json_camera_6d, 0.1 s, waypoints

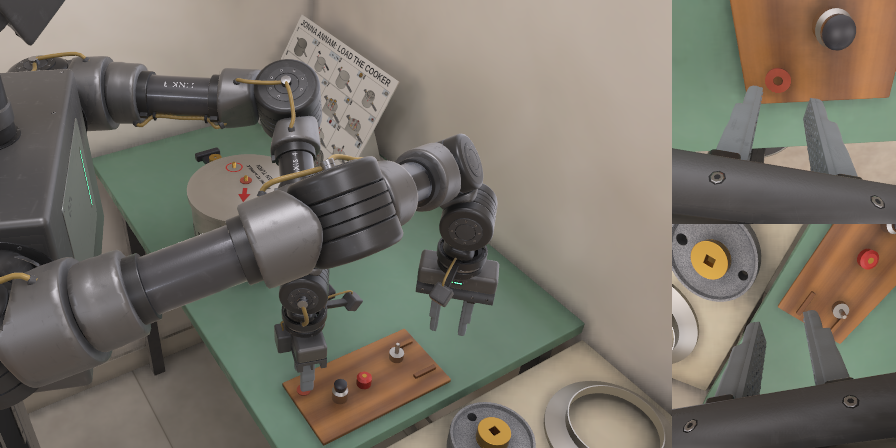R 171 151 1091, -3 78 62, -98 -16 15, 32. L -53 248 1182, -4 78 63, 26 61 -75, 34. Base. Camera 988, 3 -78 -62
{"right": {"position": [0.171, 0.151, 1.091], "rotation": [-0.219, 0.600, -0.769, -0.975, -0.161, 0.152], "gripper": 0.032}, "left": {"position": [-0.053, 0.248, 1.182], "rotation": [0.965, -0.136, 0.225, 0.260, 0.613, -0.746], "gripper": 0.034}, "base": [0.000, 0.000, 0.000]}

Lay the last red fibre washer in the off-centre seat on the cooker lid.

{"right": {"position": [0.171, 0.152, 1.090], "rotation": [-0.211, 0.602, -0.770, -0.977, -0.157, 0.145], "gripper": 0.032}, "left": {"position": [-0.053, 0.250, 1.184], "rotation": [0.966, -0.136, 0.220, 0.256, 0.611, -0.749], "gripper": 0.034}, "base": [0.000, 0.000, 0.000]}
